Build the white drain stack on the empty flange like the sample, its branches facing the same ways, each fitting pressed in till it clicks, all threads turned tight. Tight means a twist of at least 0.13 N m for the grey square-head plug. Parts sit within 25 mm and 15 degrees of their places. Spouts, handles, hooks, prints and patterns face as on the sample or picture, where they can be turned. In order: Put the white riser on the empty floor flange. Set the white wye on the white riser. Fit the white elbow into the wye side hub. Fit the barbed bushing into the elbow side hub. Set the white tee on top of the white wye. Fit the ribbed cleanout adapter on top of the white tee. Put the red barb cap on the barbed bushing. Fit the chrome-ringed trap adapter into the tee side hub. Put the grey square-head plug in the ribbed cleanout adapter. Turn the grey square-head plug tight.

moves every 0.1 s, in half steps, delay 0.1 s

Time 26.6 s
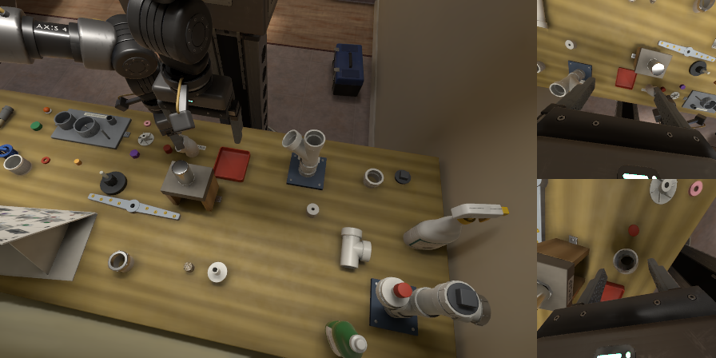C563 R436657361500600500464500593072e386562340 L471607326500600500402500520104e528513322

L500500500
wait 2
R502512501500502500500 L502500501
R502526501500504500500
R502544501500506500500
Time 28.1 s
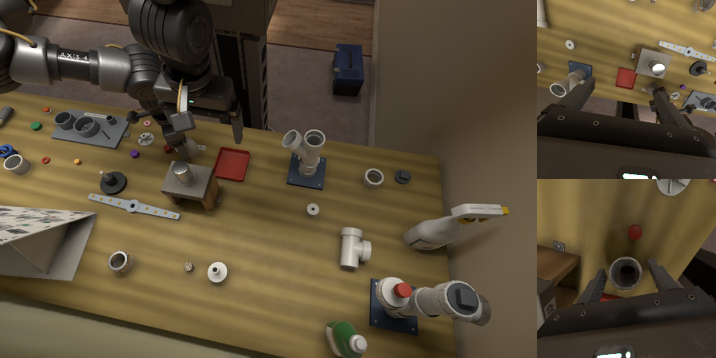C563 R437670361500600500467500594072e387572341 L472607326500600500402500520104e528513322

hold
hold
hold
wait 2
R500492500 L497498495
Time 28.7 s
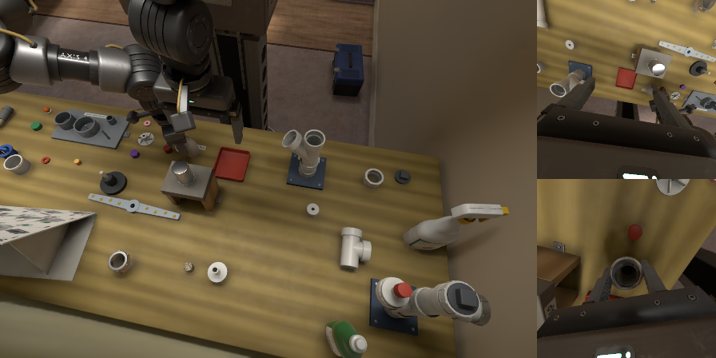C563 R437670361500600500468500595050e387572341 L472607326500600500402500520104e528513322

R500480500 L492496490
R500458500 L485494477
R500438500 L480492468
R500416500 L471488453
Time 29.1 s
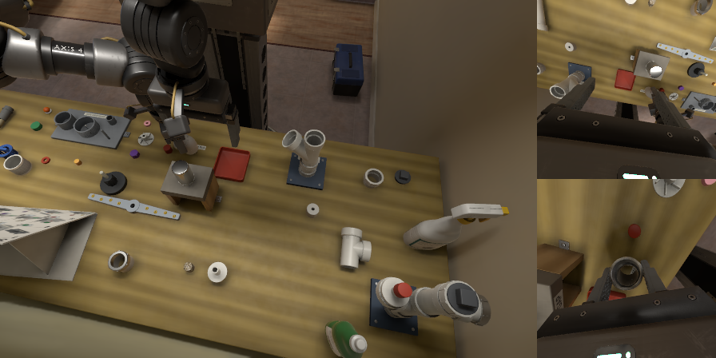C563 R437666361500600500468500595050e387569340 L470606324500600500402500520104e527513322

R500400500 L463486443
R499394502 L457484435
R499394502 L454482432e451494504
R500394500 L456482432
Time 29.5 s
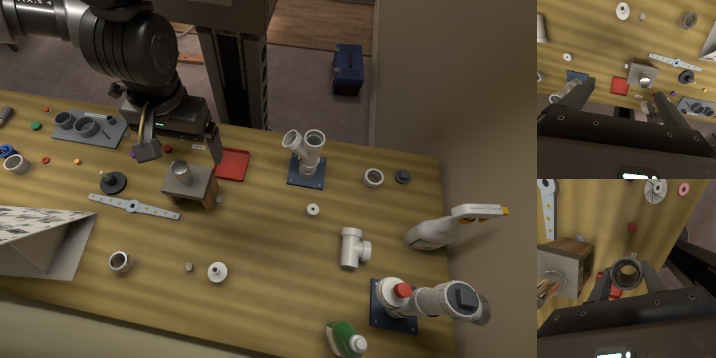C563 R437646361500600500468500595050e386553340 L463603312500600501402500520104e521514321

R500396500e490400520 L459482435
R500408500 L466486448
R502422501 L472488457
R501446502 L481494470
